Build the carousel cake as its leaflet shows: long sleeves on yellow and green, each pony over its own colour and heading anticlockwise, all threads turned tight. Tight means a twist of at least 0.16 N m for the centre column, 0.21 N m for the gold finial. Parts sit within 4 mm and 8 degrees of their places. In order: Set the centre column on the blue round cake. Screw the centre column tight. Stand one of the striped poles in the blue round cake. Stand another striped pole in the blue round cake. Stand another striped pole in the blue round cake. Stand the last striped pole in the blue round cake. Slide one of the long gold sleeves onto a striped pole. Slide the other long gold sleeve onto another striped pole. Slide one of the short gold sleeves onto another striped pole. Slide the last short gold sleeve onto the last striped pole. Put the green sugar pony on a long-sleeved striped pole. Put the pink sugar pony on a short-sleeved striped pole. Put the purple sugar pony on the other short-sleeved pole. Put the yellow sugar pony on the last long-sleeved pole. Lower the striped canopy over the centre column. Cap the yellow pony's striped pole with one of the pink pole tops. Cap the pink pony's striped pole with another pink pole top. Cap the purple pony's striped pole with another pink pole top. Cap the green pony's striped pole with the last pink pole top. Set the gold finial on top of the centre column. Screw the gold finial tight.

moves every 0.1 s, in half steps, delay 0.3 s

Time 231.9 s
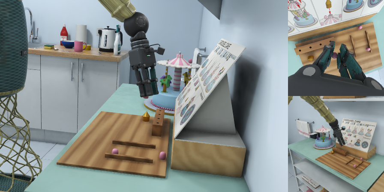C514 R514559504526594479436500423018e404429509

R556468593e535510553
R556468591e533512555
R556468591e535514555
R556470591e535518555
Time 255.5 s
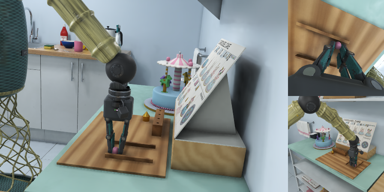C514 R490591458499600500400499506018e403453479

R500478500
R500488502
R500494502
hold
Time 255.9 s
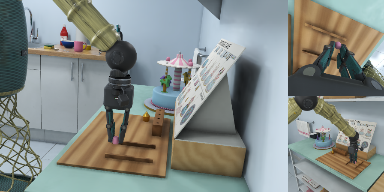C514 R490583457500600500400500506018e399449480

hold
R506490524500492500500
R515480548500480500500
R521472568500470500500
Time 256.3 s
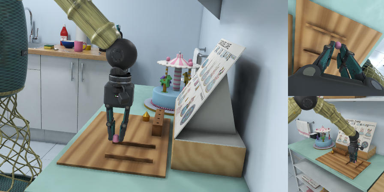C514 R490582458499600500400499506018e399448480

R524470580500466500500e504484518
R526468584500464500500e504484520
R526470582500464500500e506486520
R524470582500464500500
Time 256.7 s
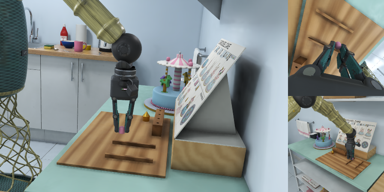C514 R493578469499600500401500489018e400446483

R524468584502464500500
R526468584502462500500
R526468584500462500500e510494520
R526468584500464500500
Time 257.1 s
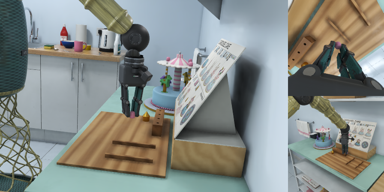C514 R499571487499600500408499462018e401442488

R526468584502464500500
R526468584502464500500
R526470582500464500500e516498522
R526470582500464500500
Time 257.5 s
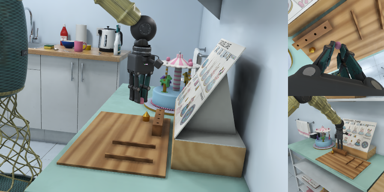C514 R504564505499600500422500437018e404440494

R526470582502464500500
R524468584502462500500
R524468584500462500500e518502526
R526468582500464500500
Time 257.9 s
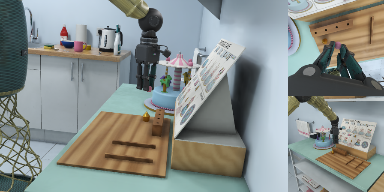C514 R510558523499600500442500418018e408440499

R526470582502464500500
R526470582502464500500
R526468584500464498500e525506532
R524468584500464498500
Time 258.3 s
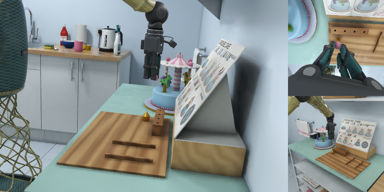C514 R516551541499600500468500405018e413440506

R526470582502464500500
R526470582502464500500
R526470584500462500500
R524468584500462500500e527512541
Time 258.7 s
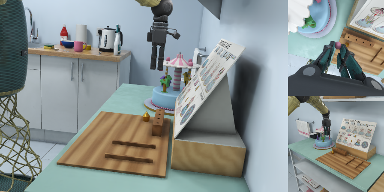C514 R521544559499600500495500400018e418441514

R524470582500464500500e527516539
R521476568500470500500e523514536
R517484554502476498500
R509500532502486498500
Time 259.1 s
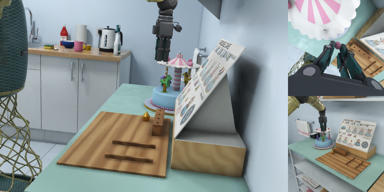C514 R528536579499600500527501404018e426444526

R504514514500494500500
hold
R500504500
R498500500
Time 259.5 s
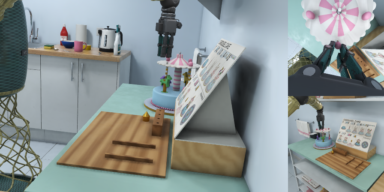C514 R530535587499600501538501407018e428445530

hold
hold
hold
hold
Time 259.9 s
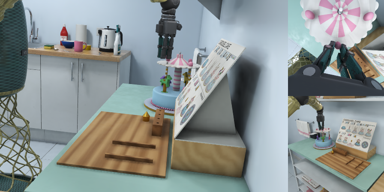C514 R530537587499600501538501408018e429446531

R498500498
hold
R500500500
hold
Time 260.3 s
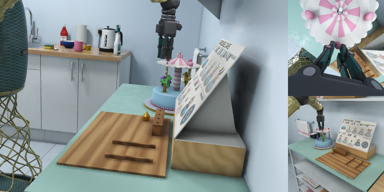C514 R530537587499600501538501408018e429446530

hold
R500504500
R500508500
R498510502
R498512502
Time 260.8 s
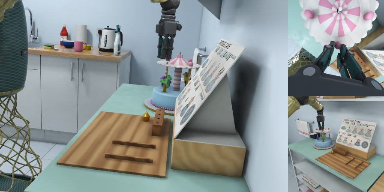C514 R530537586499600501538501408018e429446530

R500512500
R500512500
R500512500
R500512500
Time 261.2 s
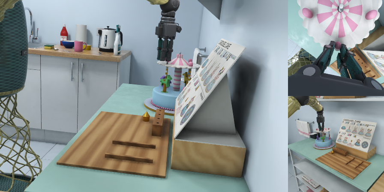C514 R530540586499600501538501408018e430447530

hold
R500502502
hold
hold
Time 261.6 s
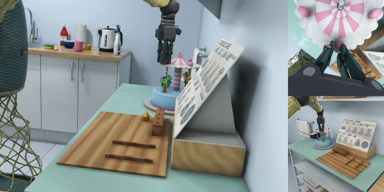C514 R530542586499600501538501408018e430448530

R500500500500500500514
hold
hold
hold
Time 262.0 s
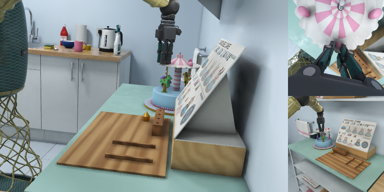C514 R530542587499600501538501408019e430448531

R498494500
R498476496
R494458488502502498500
R483468460502506496500e469478459
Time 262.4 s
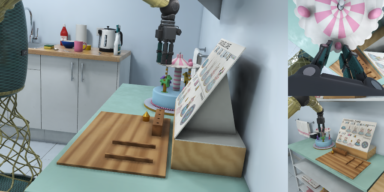C514 R530542586499600501538501408032e430448530

R471488431502510492518e459476435
R464502413504512490500e447474423
R460502409504514490500e440476421
R458502409502514490500e441478423
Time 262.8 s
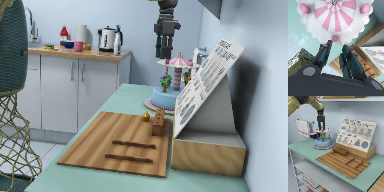C514 R527536580501600501535501406032e426444526

R460502407502514490500e439480425
R460504405502514490500e437484429
R462504407502514490500e437488435
R466502419502512492500e443490445
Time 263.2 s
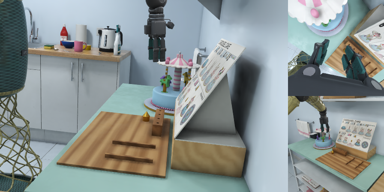C514 R518537558511599503524501403050e410438505

R471502433500510492500e451492455
R479502452500508494500
R485500468500506498500
R494500484
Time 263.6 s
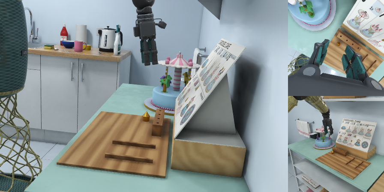C514 R510538539519598504515501401050e397436492

hold
hold
hold
hold
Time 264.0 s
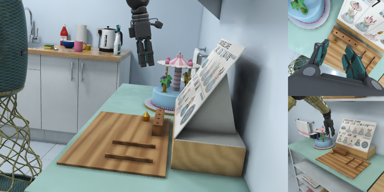C514 R509538535520598503513501401050e394435489

hold
R500506502e500506500
R500518502e500518500
R500530500e498530500
R500540500e498538500
R500550502e502542500
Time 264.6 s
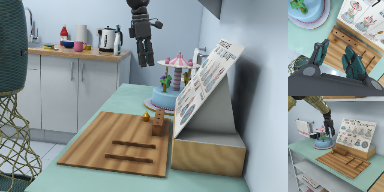C514 R509539535520598503513501401050e395437490

R500548502e502542500
R500542500e500540500
R498538500e498540500
R498538502e498540500
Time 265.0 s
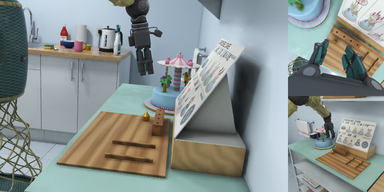C514 R509548535520598503513501401050e395444490

R500540502e500542500
R500540502e500542500
R500544500e500542500
R500542500e500542500
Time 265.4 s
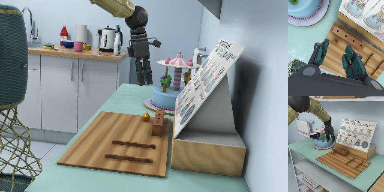C514 R508558535520598503513501401050e395455490

R500540500e500542500
R500538502e498540500
R500540502e498540500
R500538502e498542498
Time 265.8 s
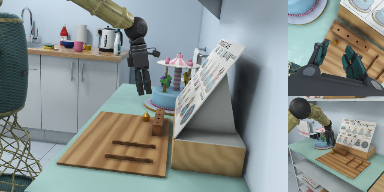C514 R509567535520598503513501401050e395462490

R500532500e496540498
R500522500e496530498
Re496514500
hold
